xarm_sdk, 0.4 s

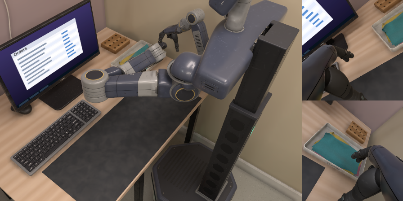R 404 -215 923, 0 5 -100, 100 0 0, 95, tips 15 -8 124, 24 102 125, 6 101 126, -10 40 66, -21 39 60. L 395 76 923, 1 -5 -100, -100 0 -1, 96, tips 15 9 124, 24 -103 125, 7 -102 126, -10 -40 66, -21 -39 60. Base. Camera -209 850 1843, 37 -56 -74, -81 -59 4
right.set_servo_cartesian([404.4, -215.0, 922.8, 179.9, -2.7, 89.9])
right.set_gripper_position(840)
right.move_thumb(14.7, -8.1, 124.2)
right.move_index(24.0, 102.3, 125.5)
right.move_middle(6.3, 101.2, 125.6)
right.move_ring(-9.9, 40.0, 65.9)
right.move_little(-21.1, 39.2, 59.7)
left.set_servo_cartesian([394.5, 75.7, 923.1, -179.4, -3.1, -90.1])
left.set_gripper_position(850)
left.move_thumb(14.8, 8.7, 124.1)
left.move_index(24.2, -102.7, 125.4)
left.move_middle(6.8, -101.8, 125.6)
left.move_ring(-9.8, -39.9, 66.2)
left.move_little(-20.9, -38.6, 59.8)
base.move(0.0, 0.0, 0.0)

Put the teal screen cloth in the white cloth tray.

right.set_servo_cartesian([369.5, -187.6, 930.1, 180.2, -2.9, 89.9])
right.set_gripper_position(845)
right.move_thumb(14.8, -11.3, 123.2)
right.move_index(24.0, 105.6, 124.4)
right.move_middle(6.3, 105.7, 125.6)
right.move_ring(-9.9, 40.8, 65.8)
right.move_little(-21.5, 39.3, 59.7)
left.set_servo_cartesian([361.0, 125.3, 929.7, -179.6, -2.9, -90.1])
left.set_gripper_position(847)
left.move_thumb(14.8, 11.8, 123.1)
left.move_index(24.1, -104.9, 124.3)
left.move_middle(6.6, -105.3, 125.6)
left.move_ring(-9.9, -39.8, 66.2)
left.move_little(-20.6, -38.6, 59.8)
